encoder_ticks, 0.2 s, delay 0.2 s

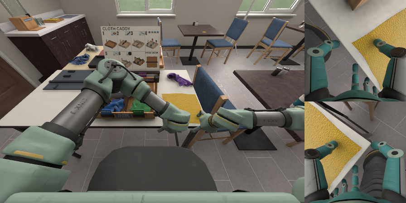R joints 86 63 -114 138 -161 83 62, 403 -281 -9, 39 0 -92, -92 0 -39, 90, tips 0 -56 147, 45 26 147, -45 26 147. L joints 93 -8 -115 110 -145 93 98, 402 -96 -9, 40 1 -92, 92 0 40, 90, tips 0 58 147, 44 -26 147, -44 -25 147. Torso joints 352. Base. Head 0 48. Camera 104 -3 535, 67 0 -75, 0 -100 0
3029,2770,747,3619,217,2995,2756,90,0,-56,147,45,26,147,-45,26,147,3105,1957,734,3297,399,3102,3161,90,0,58,147,44,-26,147,-44,-25,147,352,0,0,2048,2048,2594

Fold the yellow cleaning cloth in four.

3033,2777,747,3626,221,2997,2752,79,0,-50,147,39,23,146,-39,23,146,3106,1955,739,3298,406,3104,3160,71,0,49,146,34,-20,146,-34,-20,146,352,0,0,2048,2047,2594
